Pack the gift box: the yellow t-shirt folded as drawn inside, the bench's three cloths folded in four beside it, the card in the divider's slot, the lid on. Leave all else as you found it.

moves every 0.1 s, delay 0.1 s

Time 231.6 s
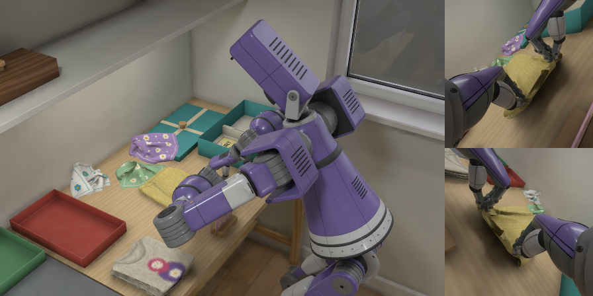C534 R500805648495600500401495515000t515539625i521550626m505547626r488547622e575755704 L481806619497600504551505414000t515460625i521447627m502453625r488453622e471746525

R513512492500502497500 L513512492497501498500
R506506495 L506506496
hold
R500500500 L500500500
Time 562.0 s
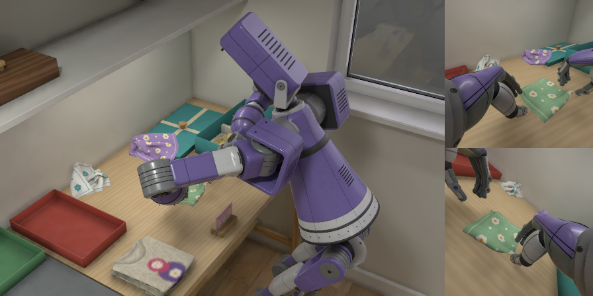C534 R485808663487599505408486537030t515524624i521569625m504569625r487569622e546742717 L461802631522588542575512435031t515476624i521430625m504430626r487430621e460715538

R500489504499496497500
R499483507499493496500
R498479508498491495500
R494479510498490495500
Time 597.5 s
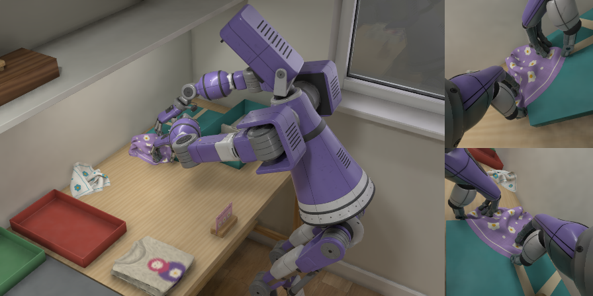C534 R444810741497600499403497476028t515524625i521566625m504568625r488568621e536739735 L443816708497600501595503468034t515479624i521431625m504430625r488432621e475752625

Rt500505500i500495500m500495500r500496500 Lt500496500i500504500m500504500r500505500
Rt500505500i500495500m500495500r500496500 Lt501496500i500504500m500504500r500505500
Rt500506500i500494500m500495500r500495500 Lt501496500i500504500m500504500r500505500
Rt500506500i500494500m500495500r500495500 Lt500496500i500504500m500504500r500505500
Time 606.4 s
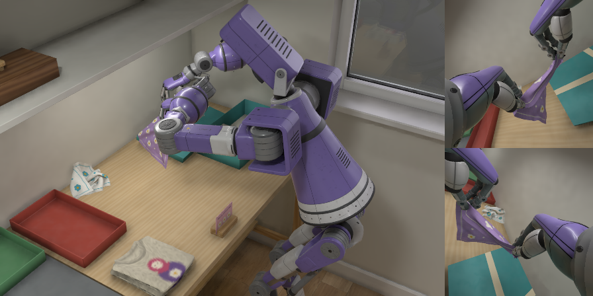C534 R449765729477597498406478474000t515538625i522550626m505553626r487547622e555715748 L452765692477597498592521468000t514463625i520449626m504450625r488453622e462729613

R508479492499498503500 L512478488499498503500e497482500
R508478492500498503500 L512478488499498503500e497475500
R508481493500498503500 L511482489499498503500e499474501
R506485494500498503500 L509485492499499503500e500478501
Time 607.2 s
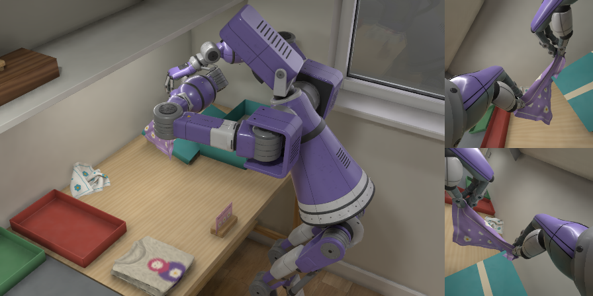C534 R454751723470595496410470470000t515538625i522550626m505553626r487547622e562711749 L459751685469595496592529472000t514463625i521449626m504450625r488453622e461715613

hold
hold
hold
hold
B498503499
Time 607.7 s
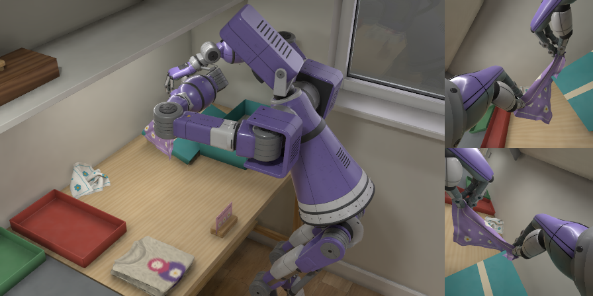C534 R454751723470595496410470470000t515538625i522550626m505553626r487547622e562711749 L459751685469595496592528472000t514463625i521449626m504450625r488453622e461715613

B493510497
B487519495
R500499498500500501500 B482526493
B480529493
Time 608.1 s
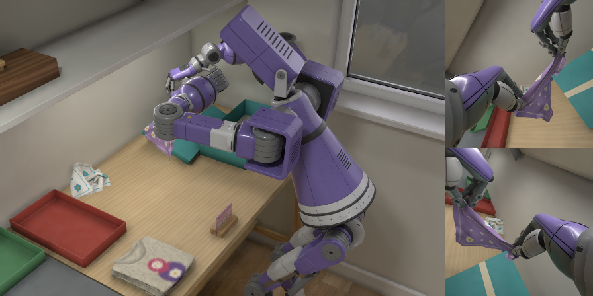C534 R455751721470595496409470470000t515538625i522550626m505553626r487547622e564711745 L460751682469595496591528471000t514463625i521449626m504450625r488453622e461715610

B482527493
B486520495
B492512497
hold
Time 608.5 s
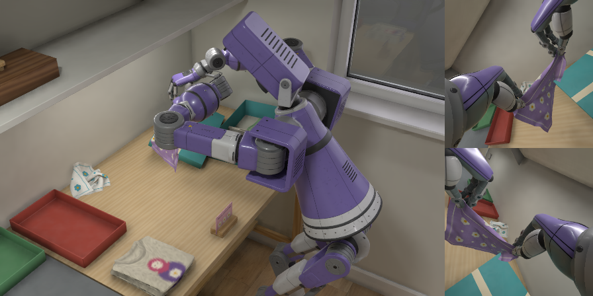C534 R458750708469595497409469472000t515538625i522550626m505553626r487547622e568711732 L463751669469595497591529469000t514463625i521449626m504450625r488453622e463715599

hold
hold
hold
hold
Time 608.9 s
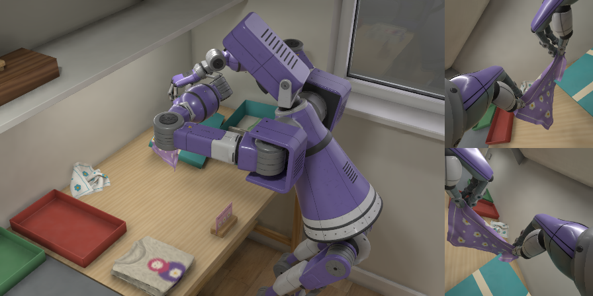C534 R459751708469595496409469472000t515538625i522550626m505553626r487547622e568711731 L463751669469595497591528469000t515463625i521449626m504450625r488453622e463715597

hold
hold
hold
R500500500 L500500500
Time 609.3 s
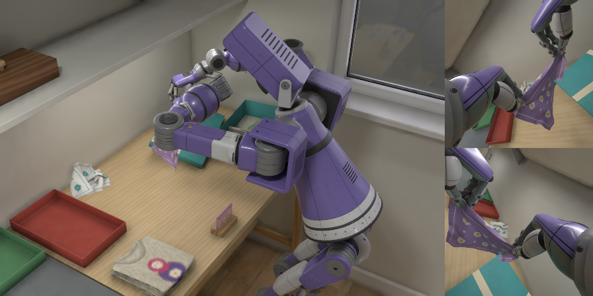C534 R459751708469595496409469472000t515538625i522550626m505553626r487547622e568711731 L463751669469595497591528469000t515463625i521449626m504450625r488453622e463715597

hold
hold
hold
hold
hold
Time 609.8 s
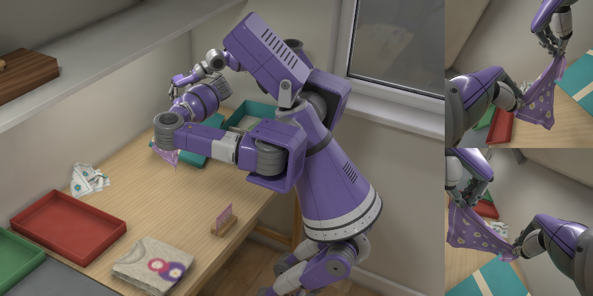C534 R459751708469595496409469472000t515538625i522550626m505553626r487547622e568711731 L463751669469595497591528469000t514463625i521449626m504450625r488453622e463715598

hold
hold
hold
R498500501499500500500 L497500500501501500500
R494500501 L493500500502502499500e497494491
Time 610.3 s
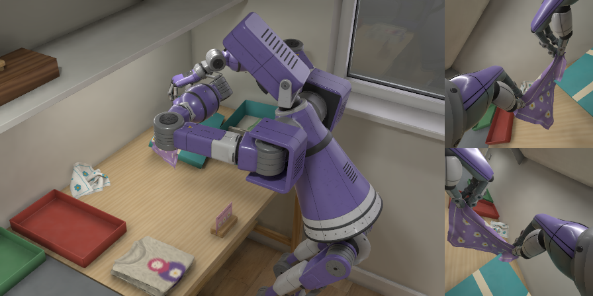C534 R459751708469595496409469472000t515538625i522550626m505553626r487547622e568711731 L463751669469595497591528469000t514463625i521449626m504450625r488453622e463715598

R490500501499500500500 L490501499503502498500e496492487
R488500501499500499500 L487501499504503498500e495492483
R488501501498500499500 L485503499504504498500
R487502501498500500500 L485503500504504498500
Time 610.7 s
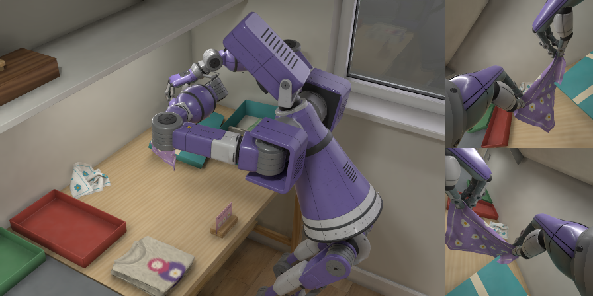C534 R455751708470595495409469473000t515538625i522550626m505553626r487547622e565711730 L459751669471596501590528468000t514463625i521449626m504450625r488453622e461713593

R487503501498500500500 L486504500505504498500
R487502501498500500500 L486505500505504498500
R488503501 L486506499503503499500
R488505501500501500500 L486506499
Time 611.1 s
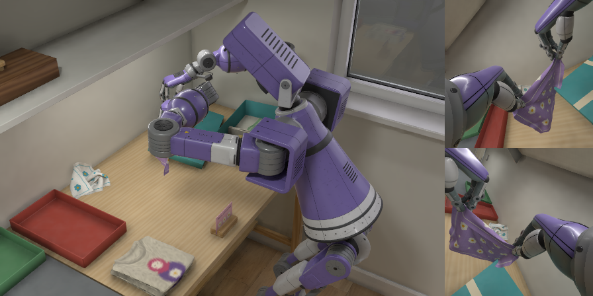C534 R450752708470595492409469474000t515538625i522550626m505553626r487547622e559713728 L453753669474596508589527464000t514463625i521449626m504450625r488453622e459715586

R487507501 L487507500501502500500
R487508500500502500500 L487509500
R488510500 L487511499e498511491
R489510500 L489511499500502500500
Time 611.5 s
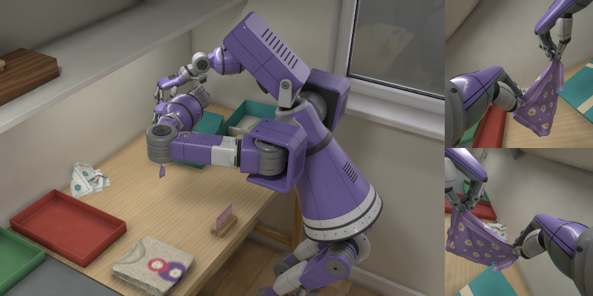C534 R444755708471595492408469475000t515538625i522550626m505553626r487547622e554714727 L448756670475596510589528463000t514463625i521449626m504450625r488453622e459717583

R490511500500501500500 L490511499
R491510499500502500500 L491511498500502500500
R493512499501502500500 L492513498500502499500
R494512499501502499500 L493513498500502499500
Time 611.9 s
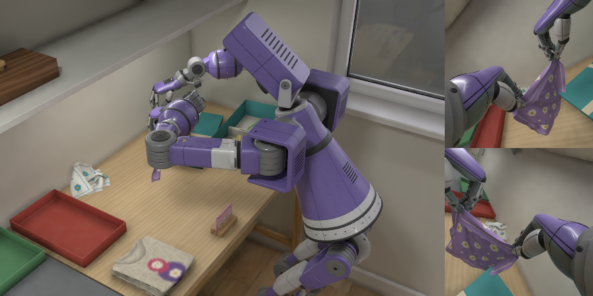C534 R440760708471595492408470477000t515538625i522550626m505553626r487547622e550717725 L444761669475596511588527461000t515463625i521449626m504450625r488453622e458721580

R495513500e494500497 L494514499499502499500
R495513500501501499500e492500496 L494514499499502499500
R495513500501501499500 L495514499500502499500
R496512499500501499500 L496512498500502499500
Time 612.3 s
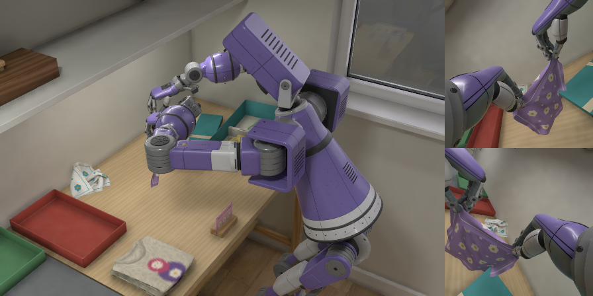C534 R438765708472596493407471479000t515538625i522550626m505553626r487547622e547717723 L441766669477597510587525458000t515463625i521449626m504450625r488453622e458723579

R498512499500501499500 L498512498
R499507500 L498508499
L499505499500501500500
hold
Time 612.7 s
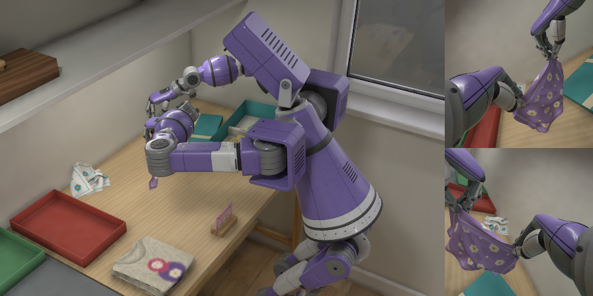C534 R436769707473596494406472480000t515538625i522550626m505553626r487547622e545719722 L440770668478597511587524456000t515463625i521449626m504450625r488453622e458725578

hold
R500501501
L500500500
hold
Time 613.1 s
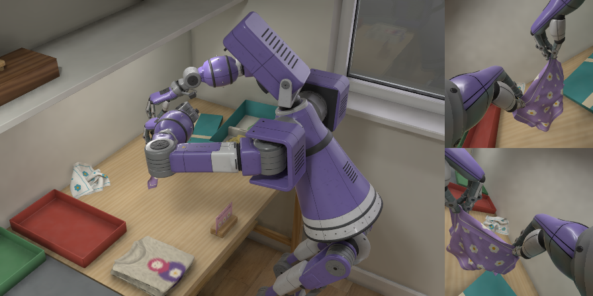C534 R436770707473596494406472480000t515538625i522550626m505553626r487547622e545719722 L440771668478597511586524456000t515463625i521449626m504450625r488453622e458726577

hold
hold
R503502496500501499500 L501503495500500499500
R505504492500502498500 L503506491499501498500
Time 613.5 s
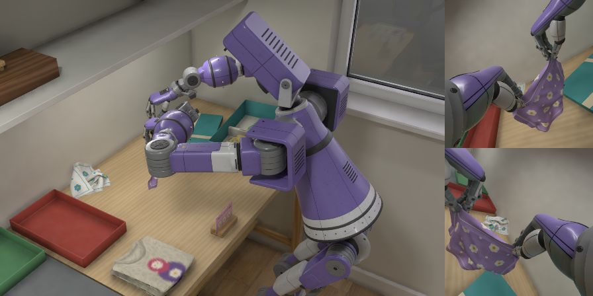C534 R436770707473596494406472480000t515538625i522550626m505553626r487547622e545719722 L440771668478597511586524456000t515463625i521448626m504450625r488453622e458726577

R507507487501503498500 L505509486499502498500
R509510484501504498500 L506510483499502498500
R510512483500505497500 L507513481498502497500
R511514482500505497500 L508514481498503497500e500502482
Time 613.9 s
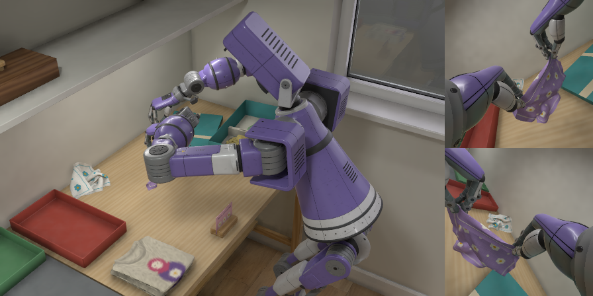C534 R440773701476597496404475484000t515538625i522550626m505553626r487547622e545716723 L442774662481598510586521454000t515463625i521448626m504450625r488453622e458727572

R511515482501505497500e499498500 L509515481498503497500e500502482
R512516482501505497500 L510516481499502498500e501504482
R513517482500504497500 L511517481499501498500i498522490
R514519482500504497500 L511518480499501498500
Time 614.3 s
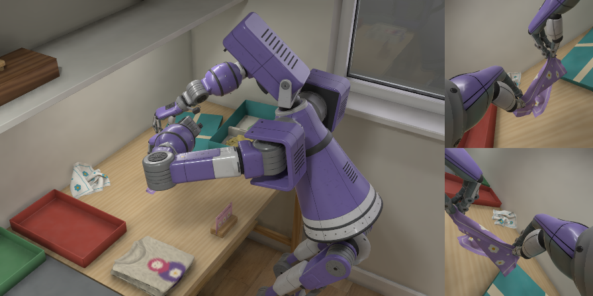C534 R445780694480598498403479491000t515538625i522550626m505553626r487547622e545716723 L446781655485599508585517451000t515462625i521448626m504450625r488453622e458729565

R513520483500505497500 L511519481499501498500
R513521483500505497500 L511521481499502498500
R513521483500505497500 L511521482
R514522484501505498500 L511521482499501499500
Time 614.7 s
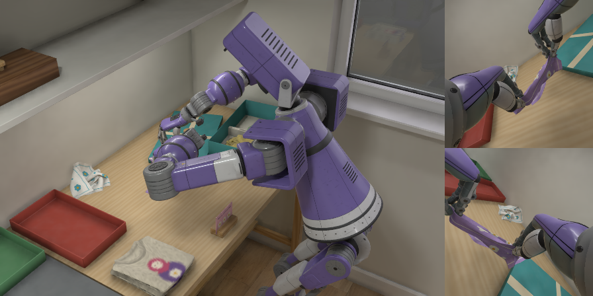C534 R450788687483599499401483497000t515538625i522550626m505553626r487547622e546722723 L451789647488599507585514449000t515462625i522448626m504450625r488453622e460732558

R513522485501505498500 L511521483498501498500
R513521486500504497500 L511521484e503506488
R513521486500503497500 L511521484499501498500
R513522486500502497500e496511496 L510521485499501497500
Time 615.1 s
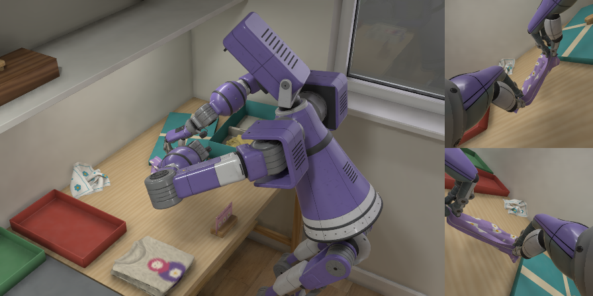C534 R455796681486599500401486503000t515538625i522550626m505553626r487547622e545729722 L455796641489599506584512448000t515462625i522448626m504450625r488453622e462736553

R513521486500502496500 L510520485498500497500
R513521487500501496500 L510520486498500498500
R512521488500501496500 L509520487498500498500
R509520491500501496500 L507519490499500498500
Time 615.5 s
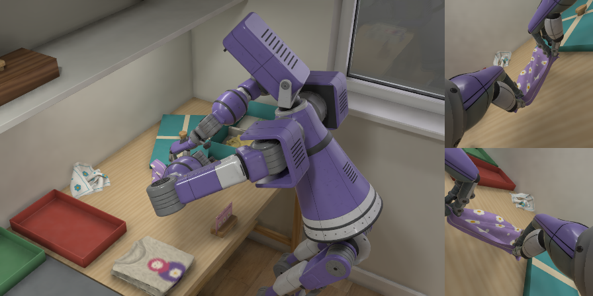C534 R461806674491600500401491505000t515538625i522550626m505553626r487547622e544734720 L460806635493600504585508447000t515462625i522449626m504450625r488453622e463739549

R506518494500501497500 L504518493499500498500
R504515498500501498500 L502515496499500498500
R503513500500501498500 L502513498499500498500e500502503
R501510500 L501510500499500499500
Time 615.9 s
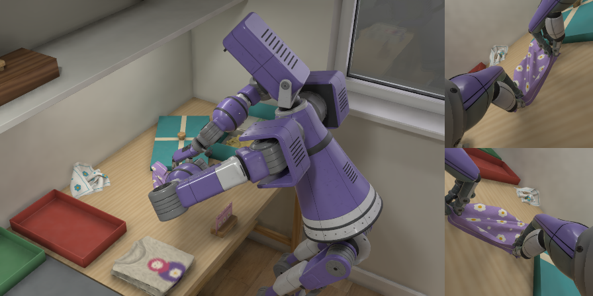C534 R464812672495600500400495507000t515538625i522550626m505553626r487547622e543738718 L462812632496600503585505447000t515462625i522449626m504450625r488453622e465743548

R500508501 L500507500
R500506501500500499500 L500506499
hold
hold
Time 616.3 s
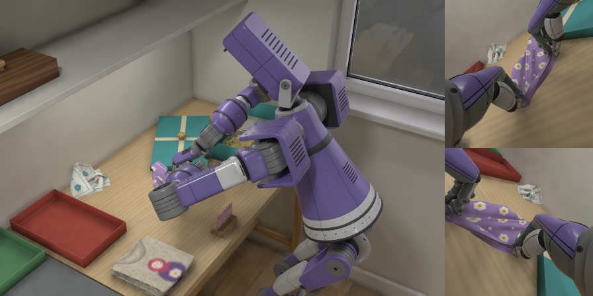C534 R464815672496600500400496507000t515538625i522550626m505553626r487547622e543740718 L462815632496600502585504447000t515462625i522449626m504450625r488453622e465743549

hold
R501501501501500500500t504532485i497482492m500491495r500502500 Lt503470486i497518492m500507496r500498500
Rt502515493i499497497m499501497r499510501 L501501498t501487494i499504497m500497499r499489501
R502501500t500494499i499512501m499511500r500515501 Lt500507499i499489500m500489500r499478502
R502500500t500486500i499518500m499516500r500518501 L501501498t499515500i499488499m501486500r500485500
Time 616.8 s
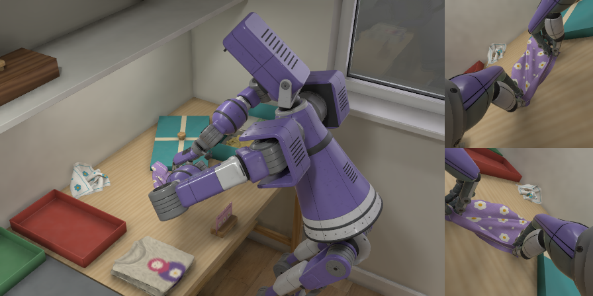C534 R464815672496600500400496507000t515539624i522552626m504555625r487553622e543740718 L462815632497600502585504447000t516460624i523446626m504447625r487447622e465743549

R502500500t500482500i499518499m500515500r501511499 L501501499t499518501i498484498m501485500
R502500500t500489500i500510499m500507499r500508499 L502500499t499511501i499488499m500490501r501495498
Rt500497500i500503500 Lt500503500i499495500
R501500499m500499500r500503500 L501500499i500500501
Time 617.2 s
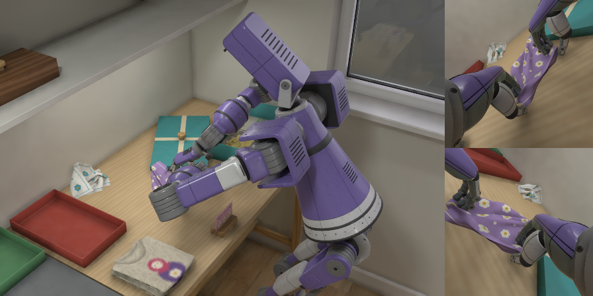C534 R465815672496600500400496507031t515524624i521570625m504570625r487568622e543740718 L463815632497600502585504447032t515477624i521429625m504431625r488433622e465744549

R501500499 Lt500499500
R502500500 L501500499
R502500500 L502500500
R502500500 L502500500
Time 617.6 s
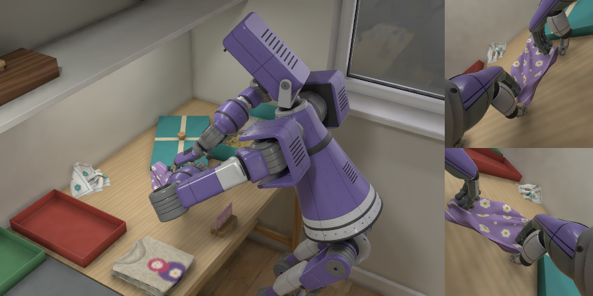C534 R465815672496600500400496507030t515524625i521570626m504569625r488570622e544740718 L463815631497600502585504447031t515476624i521430626m504430626r488430621e465744548

Re498496500 L501500500
hold
hold
hold
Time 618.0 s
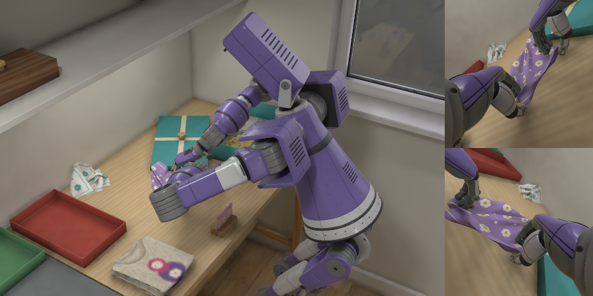C534 R466815672496600500400496507030t515524625i521570626m504569625r488570622e543739718 L464815631497600502585504447031t515476624i521431626m504430626r488430621e465744548

R500497500t500498500i500502500m500503500r500503500 L500497500
R500493500t500492500i500508500m500508500r500508500 L500493500
R500489500t500487500i500513500m500513500r500512500 L500488500
R500487500t500487500i500512500m500512500r500512500 L500486500
R499484501t500492500 L499484501
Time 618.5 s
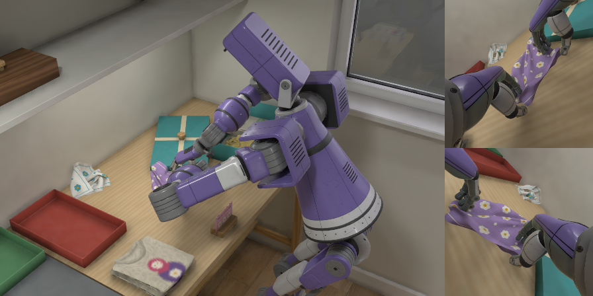C534 R466813672496600500400496507045t515517625i521577626m504577625r488577622e544738719 L464813631497600502585504447031t515476624i521431626m504430626r488430621e465743548

R499482502 L498484502500501500500
R500479506500501500500 L496483504500504500500
R500476512500502501500 L493483507501507500500e497485498
R501473521500502502500 L489482512501509501500
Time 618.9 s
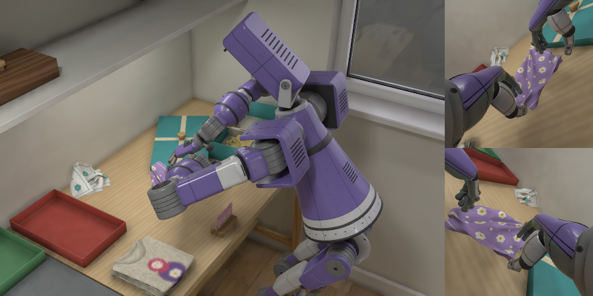C534 R466805673496600500400496508060t515510625i521584626m504584625r488585622e544734720 L463806632497600502584504445031t515476624i521431626m504430626r488430621e464739547

R501471529 L485482516501509501500
R503473534500501501500e521479513 L484483518501509501500
R502474538500502502500e522479512 L483484520501509501500
R502479539500502502500 L483487519501509501500
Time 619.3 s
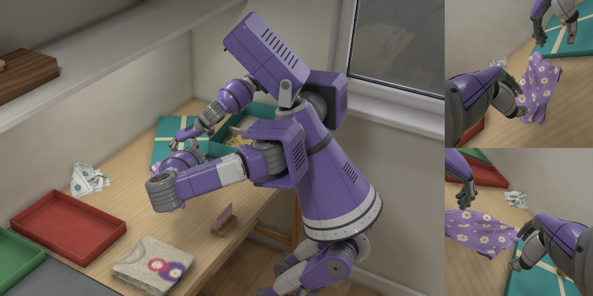C534 R466794684494600501401494510060t515509625i521584626m504584625r488585622e552726725 L457799638496600504576506435031t515476624i521431626m504430626r488430621e462734548

R502484538500502502500 L484490518501509501500
R502488537500502501500 L486493517501508501500
R501492536500502500500 L488495516500506500500
R501494537500502500500 L489495516500505500500e496492512
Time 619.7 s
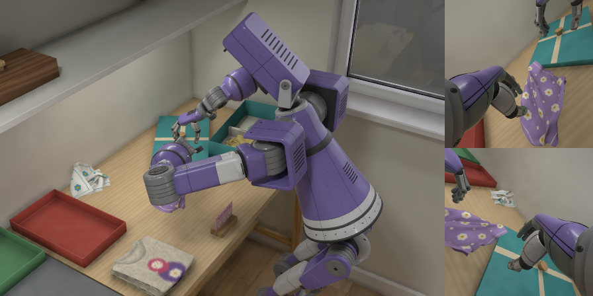C534 R467787698491600501401491512060t515509625i521584626m504584625r488585622e561721729 L451795645495600505568507427031t515476624i521431626m504430626r488430621e461731551

R501495537501502501500 L490496516501505501500
R502495539e513493503 L490497516501506501500
R502496538500501501500e509493502 L491498516501506500500
R501497538500502501500 L491498515501505500500
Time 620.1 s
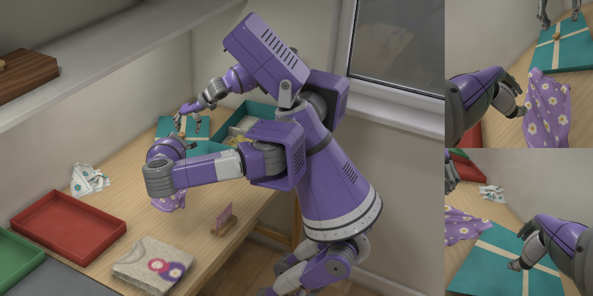C534 R467785713490600502402490515060t515509625i521584626m504584625r488585622e566719731 L447793652495600506562508422031t515476624i521431626m504430626r488430621e459728556

R501499533 L493499513500504500500
R501499527500501500500 L494499509500503501500
R501499520500501500500 L496500507501503501500
R500499510
